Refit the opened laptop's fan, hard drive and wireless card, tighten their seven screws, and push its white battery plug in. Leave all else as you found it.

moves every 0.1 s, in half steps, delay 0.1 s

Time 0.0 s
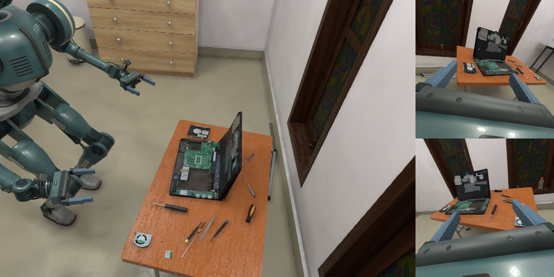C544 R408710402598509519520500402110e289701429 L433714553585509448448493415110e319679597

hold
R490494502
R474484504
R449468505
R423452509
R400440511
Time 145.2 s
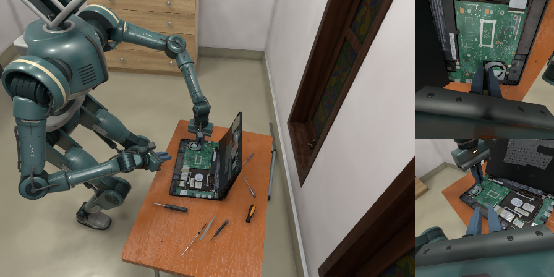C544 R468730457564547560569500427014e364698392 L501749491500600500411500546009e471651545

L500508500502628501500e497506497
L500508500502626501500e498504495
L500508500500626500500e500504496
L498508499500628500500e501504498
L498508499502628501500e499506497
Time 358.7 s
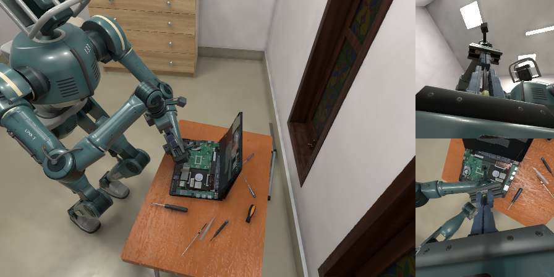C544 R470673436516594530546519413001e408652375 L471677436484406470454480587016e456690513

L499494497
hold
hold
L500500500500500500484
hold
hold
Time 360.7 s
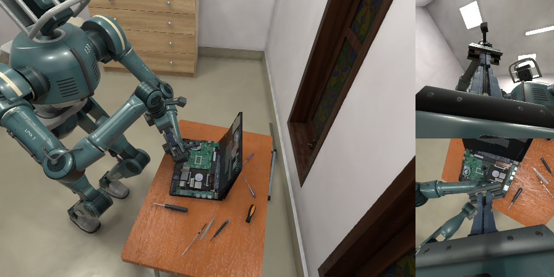C544 R470673436516594530546519413011e408652375 L471676436484406470454480587009e457690513

hold
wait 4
R499494497
R496484494
R493468490
R493454486
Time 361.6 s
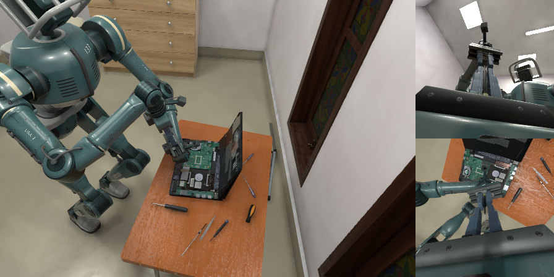C544 R470671435516594530546519413015e408650375 L471676436484406470454480587009e457690513

R491452485
R492460488
R495476491
R499490497
hold
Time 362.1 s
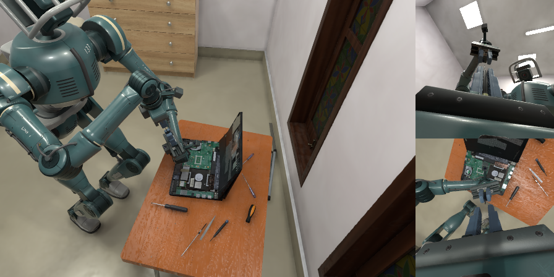C544 R468661432516594530546519413015e408645373 L471676436484406470454480587009e457690513

hold
R500500500
L496506494507502499500
L491516485518508499500
L482534472537518497500
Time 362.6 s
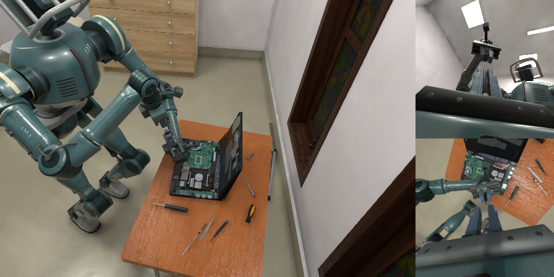C544 R468661432516594530546519413015e408645373 L470677434483408465456476587009e457690514

L472554456557528495500
L468576446577534496500e533470539
L469598444591532498500e541458541
L480618453597524498500e543454541
L493634466601510500500e539454540
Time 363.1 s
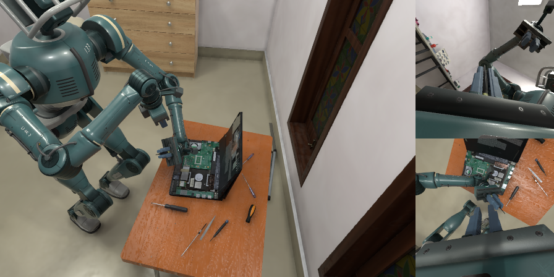C544 R468661432516594530546519413015e408645373 L463699421466449421476424560009e465683523

L515640482600494502500e536450541
L538638500595480499500
L562630518585464497500
L588612534573448494500
L595582543553444489500
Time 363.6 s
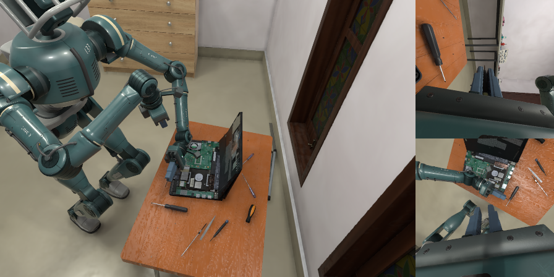C544 R468661432516594530546519413015e408645373 L475732422487522403474405482009e471674534

L584548543534450487500
L571524537519456487500
L569512536513458486500
R502510501500502500500 L570500539505460485500
R504520500 L569484541498460481500
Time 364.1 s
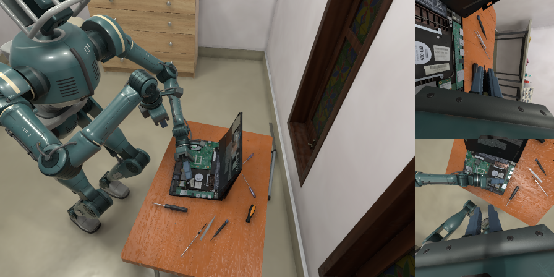C544 R468662432516594530546519413015e408646373 L494739433529539412477414454009e455689546

R506526501499504502500 L570476543492460479500e396574501
R508542502498506504500 L570458545483458475500e390570485
R511574505497510507500 L569426551468456468500
R514606508493514510500 L561400559454460461500
R512630512492516512500 L543378566441468455500
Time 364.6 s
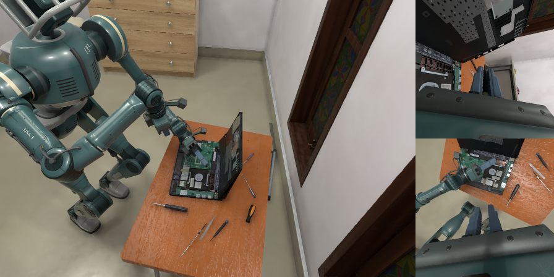C544 R471678433514596526538519410015e408652375 L512724446565510425472411463009e427706542

R507642514491514511500 L514366561434482452500
R498646514489514510500 L482362558430498450500
R489644519487512509500 L456364557426516451500
R481642522487510509500 L430372556428532451500
R473640525487508509500e491560538 L410384558432546451500
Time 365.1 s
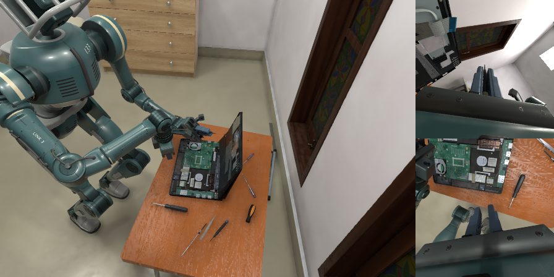C544 R470715438506599515526513404015e407666383 L507691463555442439438424517009e417709538

R465638528486506507500 L392402563437560451500
R460630530486504507500 L384420566443570452500
R457618531486502507500 L386440567452572456500
R460600530487500505500 L398456559463566461500
R470570522490500502500 L425472545474550470500e527488512
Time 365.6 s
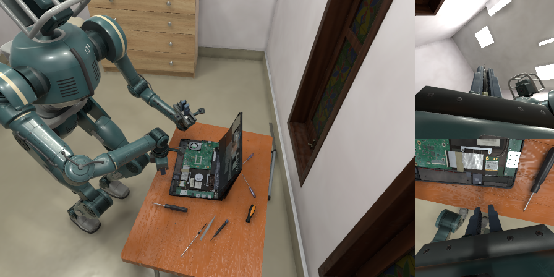C544 R460748446501600502522502403015e405680394 L480673479496408461445469577009e425706545

R481542513 L452484529482532481500e519492507
L476492513491516491500
hold
hold
R500500500499500502500
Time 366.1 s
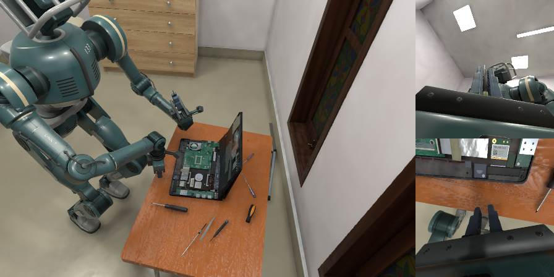C544 R458753448500600500522500403015e404682396 L474670483484406470454480587009e427705546

hold
hold
R505512502
R508524506
R509536509
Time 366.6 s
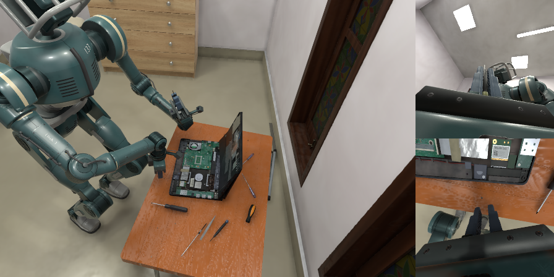C544 R459755448500600500522500403015e405682398 L474670483484406470454480587009e427705546

R509540509
R506534505
R504522502
R500512500
R500510500
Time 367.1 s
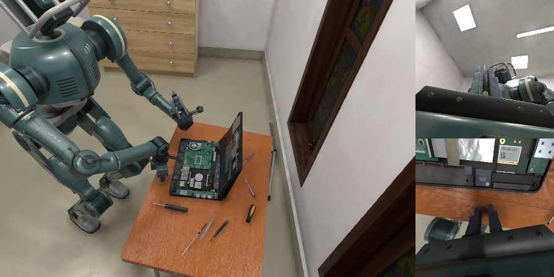C544 R460762449500600500522500403015e405684403 L474670483483406470454480587009e427705546

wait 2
R500506500500500500497
R500504500
hold
R500504500502500501497 L500500500
hold
